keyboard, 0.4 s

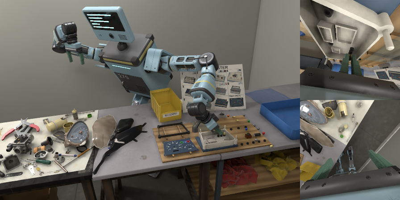R -505 417 1419, 0 100 0, -81 0 59, 110. L 327 737 1011, 63 77 10, -15 0 99, 9. Base. Camera 792, -3 46 89, 100 7 0

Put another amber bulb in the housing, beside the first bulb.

L> d1 f6 x3
